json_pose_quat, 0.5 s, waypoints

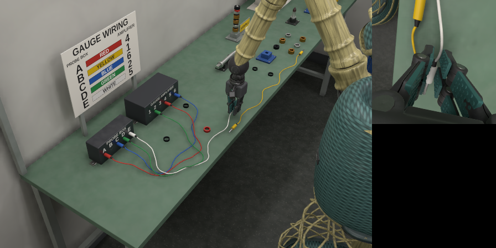R 525 -368 48, 0 0 -100, 90 -43 0, 13. Base. Camera 454 1111 1226, 15 -74 -65, -98 -19 0
{"arm": {"position": [0.525, -0.368, 0.048], "rotation": [0.000, 0.847, 0.532, 0.000], "gripper": 0.013}, "base": [0.000, 0.000, 0.000]}

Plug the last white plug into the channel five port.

{"arm": {"position": [0.578, -0.327, 0.108], "rotation": [0.054, 0.754, 0.653, 0.034], "gripper": 0.000}}
